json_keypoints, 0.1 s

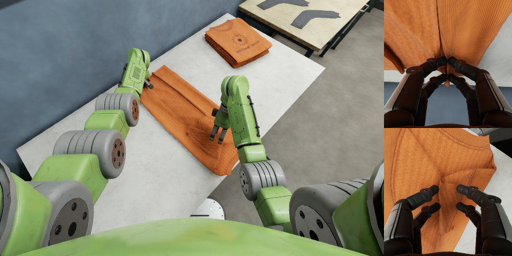R 417 -115 60, -30 12 -95, -86 40 32, 30, tips 19 -23 147, 18 23 147, -18 23 146, -18 -23 146. L 737 278 32, 30 26 -92, -70 72 -3, 0, tips 19 7 147, 18 -9 147, -18 -8 148, -18 7 148. Base. Head 0 63. Camera 98 0 774, 45 0 -89, 0 -100 0
{"right": {"points": [452.7, -130.2, 173.9, 438.5, -125.3, 52.3, 396.0, -105.5, 68.1], "thumb": [18.6, -22.8, 146.6], "index": [18.4, 22.7, 146.6], "middle": [-18.4, 23.1, 146.2], "ring": [-18.4, -22.9, 146.3]}, "left": {"points": [700.8, 247.0, 142.3, 729.7, 284.8, 31.6, 743.7, 270.5, 32.2], "thumb": [18.8, 7.1, 146.8], "index": [18.4, -8.9, 147.4], "middle": [-18.4, -8.3, 148.0], "ring": [-18.4, 7.5, 148.4]}, "base": [0.0, 0.0, 0.000], "head": [-0.001, 1.101]}

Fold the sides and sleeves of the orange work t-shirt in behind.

{"right": {"points": [439.7, -122.5, 187.5, 437.2, -124.6, 63.9, 387.0, -96.6, 78.7], "thumb": [18.7, -27.9, 146.6], "index": [18.4, 27.7, 146.6], "middle": [-18.4, 28.1, 146.2], "ring": [-18.4, -27.9, 146.3]}, "left": {"points": [700.9, 247.1, 141.9, 729.9, 284.9, 31.3, 743.8, 270.6, 31.8], "thumb": [18.8, -10.5, 137.3], "index": [18.4, 17.1, 132.7], "middle": [-18.4, 18.7, 132.2], "ring": [-18.4, -21.4, 131.7]}}
